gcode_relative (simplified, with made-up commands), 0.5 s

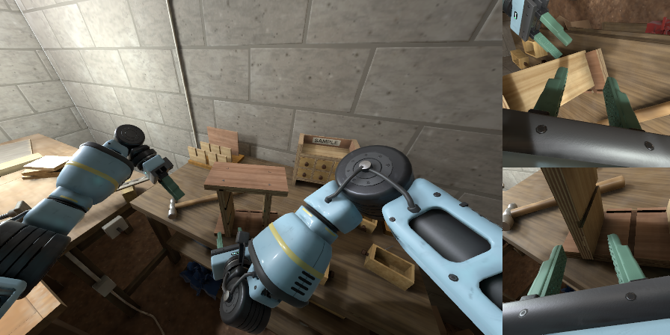R 503 34 882, 92 18 -34, 20 -98 0, 50. L 588 187 974, -37 -59 -71, 57 46 -68, 44. Base. Head -4 35. Camera 201 -7 1331, 82 -6 -57, -7 -100 0

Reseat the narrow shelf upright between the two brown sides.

T2 G91 G1 X-1.9 Y-8.8 Z27.0 A-12.2 B11.7 C9.1 S43.7
